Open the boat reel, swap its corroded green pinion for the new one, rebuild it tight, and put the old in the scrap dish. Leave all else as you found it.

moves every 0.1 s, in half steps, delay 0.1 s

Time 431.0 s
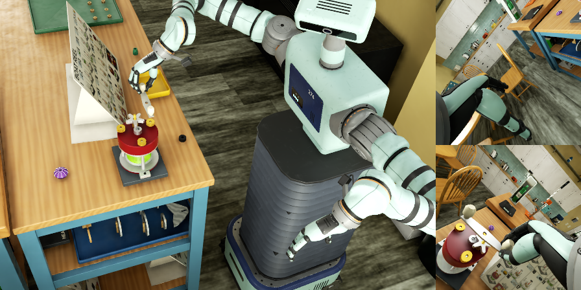C547 R461735522491599489407487465007t512531603i519550606m504550604e499708608 L571734396500600500592500540081t513510603i518411604m503410605e659723408

R478538505
R496532505
R504518503
R503506501
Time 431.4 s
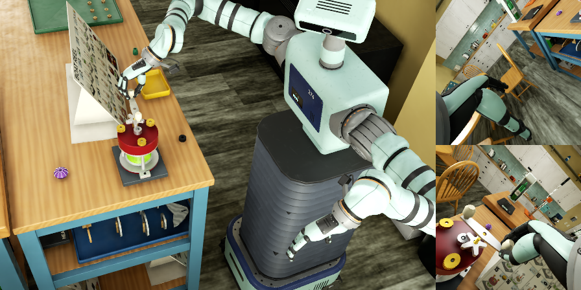C547 R457742523490599489407486466007t512531603i519550606m504550604e498712609 L571734396500600500592500540081t513510603i518411604m503410605e659723408

hold
Ri499492496m501495498
hold
hold
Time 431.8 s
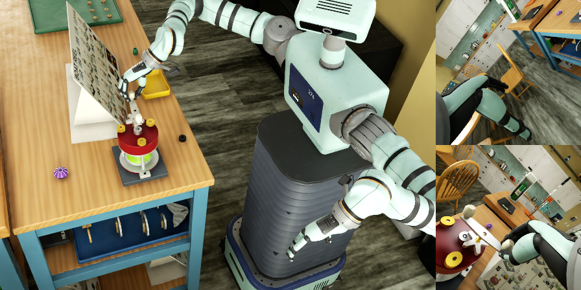C547 R457743523489599489407486466007t512531603i520550605m505550604e498713609 L571734396500600500592500540081t513510603i518411604m503410605e659723408

hold
R502504504
R499510503
R499510503
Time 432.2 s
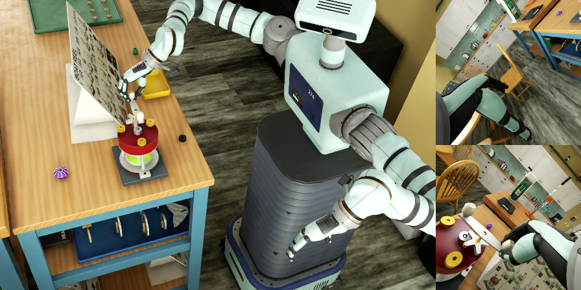C547 R457744523489599489407486466006t512531603i520550604m506550604e498714609 L571734396500600500592500540081t513510603i518411604m503410605e659723408

R501508502
R504506503
R502504504
R499500503
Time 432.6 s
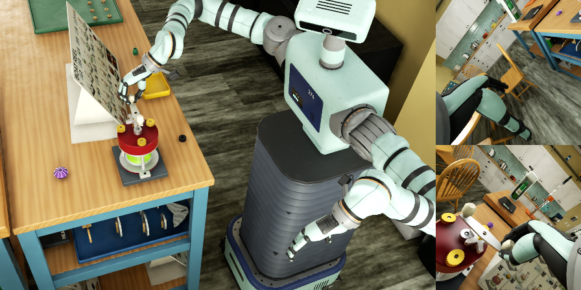C547 R457747523489599489407486466006t512531603i520550604m506550604e498715609 L571734396500600500592500540081t513510603i518411604m503410605e659723408

hold
R502496499
hold
R504496503
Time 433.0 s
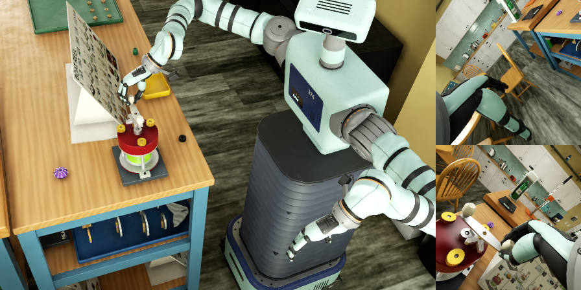C547 R456747522489599489407486466006t512531603i520550604m506550604e498715609 L571734396500600500592500540081t513510603i518411604m503410605e659723408

R505498504
R505498504
R503496505
R500496504
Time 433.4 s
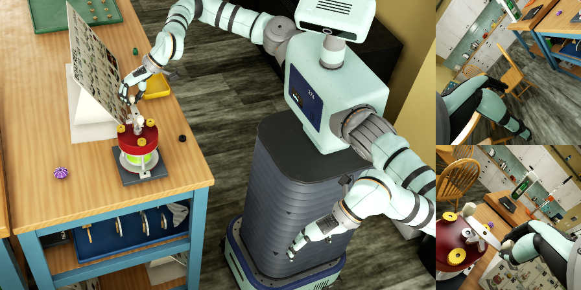C547 R457747523489599489407486466006t512531603i520550604m506550604e498715609 L571734396500600500592500540081t513510603i518411604m503410605e659723408

hold
R499496503t502510497
R498496501
R500498500
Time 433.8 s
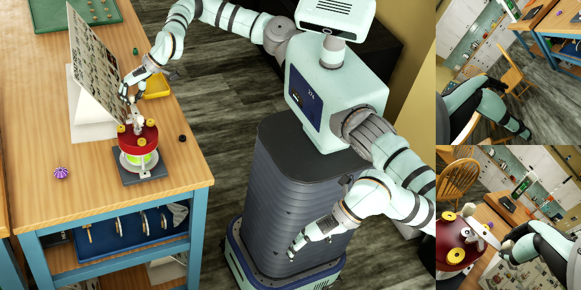C547 R456747523489599489407486466007t512531604i520550604m506550604e498715609 L571734396500600500592500540081t513510603i518411604m503410605e659723408

R503500501
R504502503
R504504503
hold
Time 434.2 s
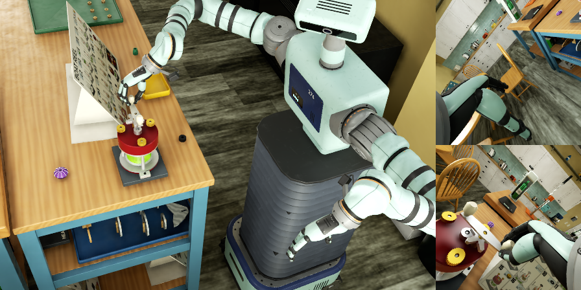C547 R457748523489599489407486466007t512531604i520549604m506550604e498715609 L571734396500600500592500540081t513510603i518411604m503410605e659723408

R501500502
hold
hold
R504486503
